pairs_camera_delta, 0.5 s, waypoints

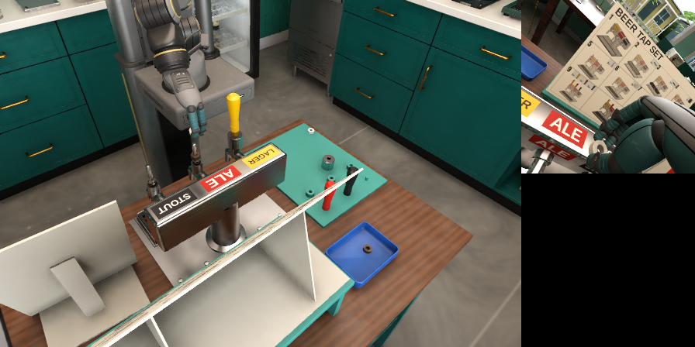R -127 -87 694, -2 71 70, 42 64 -64, 14, tips 13 22 105, 20 48 106, 5 50 106. Base. Camera 747, 2 -71 -71

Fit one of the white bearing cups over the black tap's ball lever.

position x=-101 y=+46 z=+9 rotation rx=-0.2 ry=+3.7 rz=+3.6 grip=-14 thumb thumb_x=+0 thumb_y=+11 thumb_z=-2 index index_x=-1 index_y=-5 index_z=-2 middle middle_x=+0 middle_y=-6 middle_z=-3 | base forward=+0 left=+0 turn_left=+0.0
